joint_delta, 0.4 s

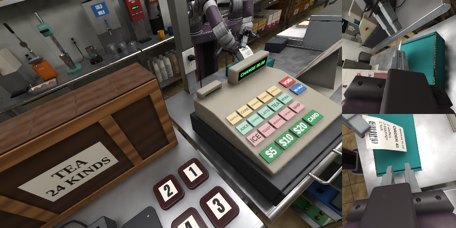R joints 8 61 0 58 -145 -77 59, 579 -134 167, -12 57 -81, 98 19 -1, 26. L joints -19 5 67 91 -25 -52 -58, 496 -43 178, 71 -60 -36, -52 -10 -85, 0. Torso joints 727. Base. Camera 1324 -667 579, -75 5 -66, 26 94 -22

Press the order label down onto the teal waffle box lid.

R500501500498500499500500 L512541502466489490500501
